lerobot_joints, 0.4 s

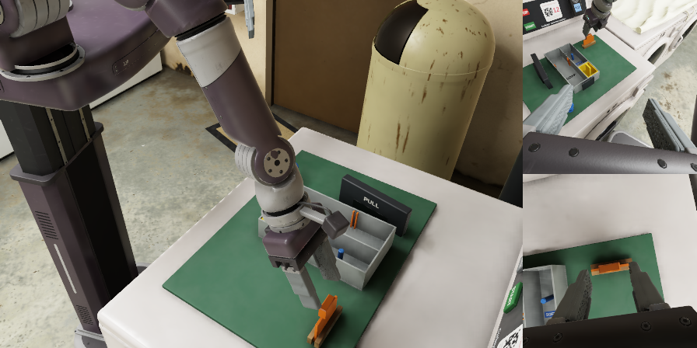R joints 14 35 63 54 119 -2 66, 548 -316 104, 43 -14 -89, -32 -95 0, 50. L joints 15 -7 44 141 97 55 -1, 274 60 316, 32 -75 -58, -93 -37 -4, 94. Torso joints 938. Camera 577 -749 680, -21 74 -64, 96 27 0
{"right_j1.pos": 13.6, "right_j2.pos": 35.1, "right_j3.pos": 62.8, "right_j4.pos": 53.9, "right_j5.pos": 118.7, "right_j6.pos": -2.4, "right_j7.pos": 65.7, "right_grip.pos": 54, "left_j1.pos": 15.3, "left_j2.pos": -6.7, "left_j3.pos": 44.4, "left_j4.pos": 140.9, "left_j5.pos": 96.7, "left_j6.pos": 54.6, "left_j7.pos": -1.0, "left_grip.pos": 100, "t1.pos": 938.1}

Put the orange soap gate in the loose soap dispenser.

{"right_j1.pos": 13.7, "right_j2.pos": 42.9, "right_j3.pos": 63.3, "right_j4.pos": 44.6, "right_j5.pos": 118.1, "right_j6.pos": -2.7, "right_j7.pos": 66.5, "right_grip.pos": 54, "left_j1.pos": 15.4, "left_j2.pos": -6.8, "left_j3.pos": 44.4, "left_j4.pos": 141.0, "left_j5.pos": 96.7, "left_j6.pos": 54.7, "left_j7.pos": -1.1, "left_grip.pos": 100, "t1.pos": 938.2}
